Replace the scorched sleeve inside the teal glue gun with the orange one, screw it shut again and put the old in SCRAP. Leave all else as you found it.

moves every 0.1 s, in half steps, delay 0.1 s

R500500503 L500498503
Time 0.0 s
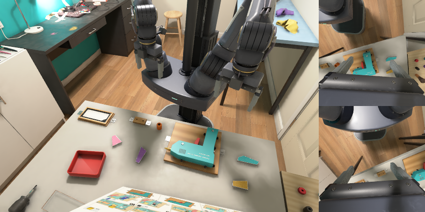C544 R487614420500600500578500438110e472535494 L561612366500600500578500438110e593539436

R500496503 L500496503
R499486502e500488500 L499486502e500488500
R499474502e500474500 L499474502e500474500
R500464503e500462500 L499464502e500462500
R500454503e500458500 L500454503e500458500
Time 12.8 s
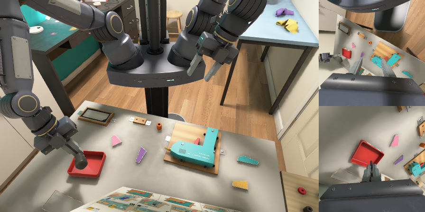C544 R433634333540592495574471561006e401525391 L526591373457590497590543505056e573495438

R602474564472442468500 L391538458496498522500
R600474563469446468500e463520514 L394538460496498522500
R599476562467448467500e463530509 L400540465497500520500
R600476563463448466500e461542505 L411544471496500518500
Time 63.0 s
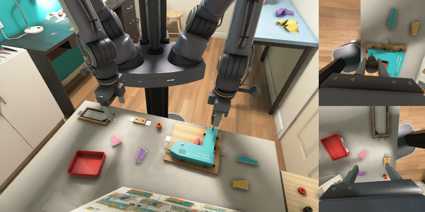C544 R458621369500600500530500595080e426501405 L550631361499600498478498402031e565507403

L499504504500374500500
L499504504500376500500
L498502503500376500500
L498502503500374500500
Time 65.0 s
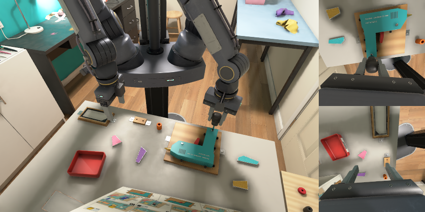C544 R458621368500600500530500595080e426501405 L549631361498600502415497552031e510516398

L502502501500382500500
L500494503500424500500
L499486502500478500500
L499486502500544500500
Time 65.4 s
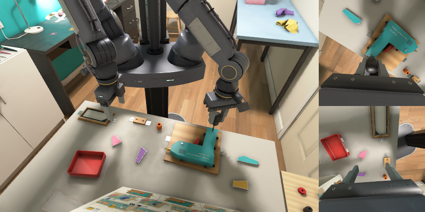C544 R458621368500600500530500595080e426501405 L549630361498600500403498477031e503522398

L499492502500594500500e526476505
L499496502500620500500e536472506
L498496503500622500500
L499496504500624500500
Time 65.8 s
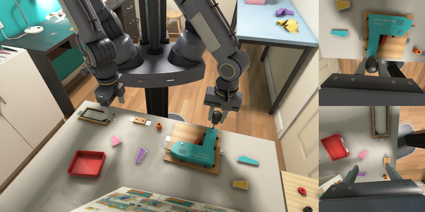C544 R458621368500600500530500595080e426501406 L549629361498600502410498543031e507517399

L499496504500624500500
L500496503500624500500
L500496503500624500500
L502496504500624500500e549478505
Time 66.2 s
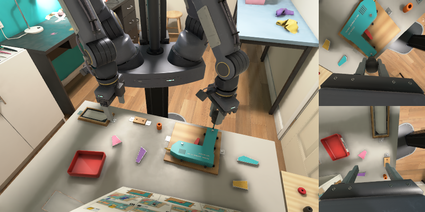C544 R458621368500600500530500595080e426501406 L548628361500600502476498597031e518510401

L502496504500624500500
L502496504500624500500
L502496504500622500500
L502496504500622500500
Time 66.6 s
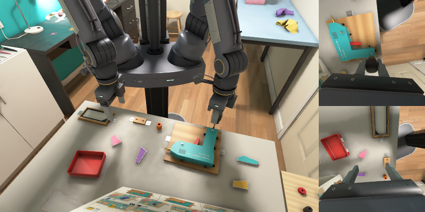C544 R458621368500600500530500595080e426501405 L549628362502600501562498579031e529506403

L500496503500624500500
L502496501500626500500
L503496502500622500500
L503496502500626500500e549498505
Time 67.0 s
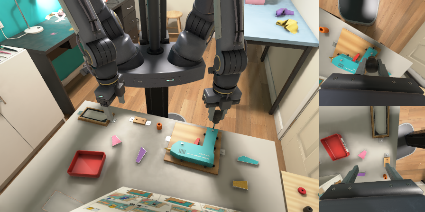C544 R458621368500600500530500595080e426501405 L549628362502600499600498500031e541503404

L502496501500622500500
L500496500500624500500
L500496500500624500500
L501496498498622499500
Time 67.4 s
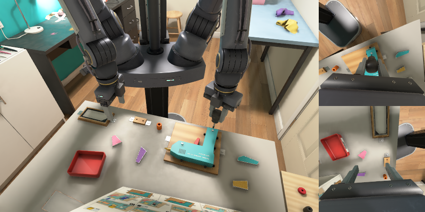C544 R458621368500600500530500595080e426501405 L549627362501600498562498422031e552502406

L501496498498622499500
L500496500500622500500
L500496500500622500500
L499496502500624500500
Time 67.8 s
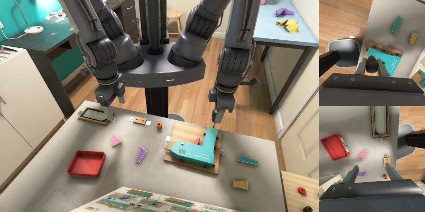C544 R458621368500600500530500595080e426501405 L550627361499600498478498402031e562504407

L497496500500624500500e534512501
L497496500500622500500
L497496500500616500500
L499498502500572500500
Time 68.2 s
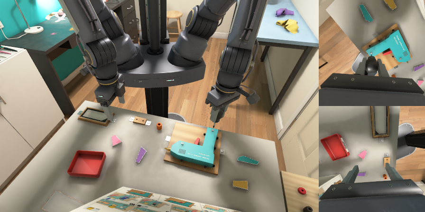C544 R458621368500600500530500595080e426501406 L549626361498600500410498456031e571507407

L499498502500526500500
hold
hold
L500508503
L500518503497500500500
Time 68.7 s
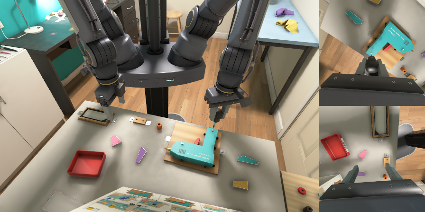C544 R458621368500600500530500595080e426501406 L549626361498600500403498476031e573508407

L500522503
L499518502
L498512503
L499508502500492500500
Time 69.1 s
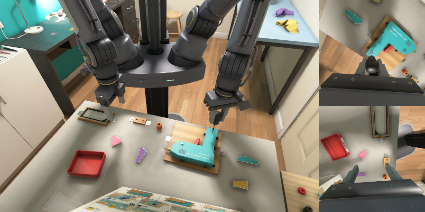C544 R458621368500600500530500595080e426501406 L549630361498600499403498476031e573509404

L500506503500452500500
L502504501500406500500
L500504503500380500500
L500504503500376500500e451488492
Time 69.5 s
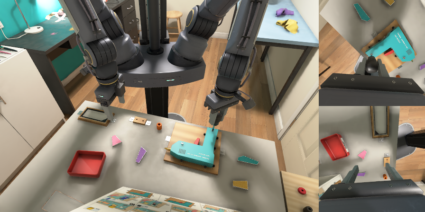C544 R458621369500600500530500595080e426501405 L549631361498600499416498446031e570509404

L500504503499374502500
L500504503499374502500
L499504504500374500500
L499504504500374500500
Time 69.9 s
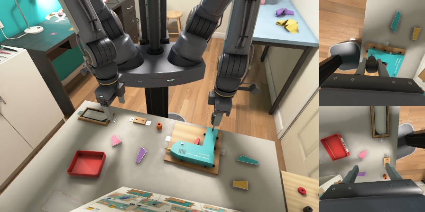C544 R458621369500600500530500595080e426501405 L550631362500600498490498401031e561506403

L499504504500372500500
L498504503499376502500e440500489
L498502503500376500500
L498502503500374500500
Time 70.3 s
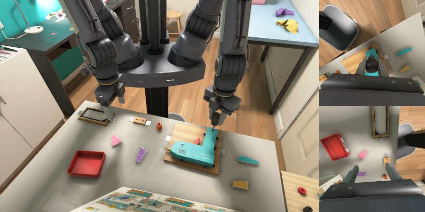C544 R458621368500600500530500595080e426501405 L550631362501600498563498422031e550504402

L498502503500374500500
L498502503499376502500
L499502502499374502500
L497502500500376500500
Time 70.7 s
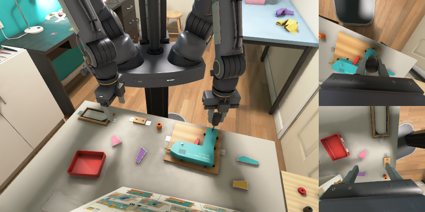C544 R458621368500600500530500595080e426501405 L549631362502600500599498513031e538505402

L497502500500374500500
L497502500500374500500e437522489
L497502500500376500500
L498502499500374500500
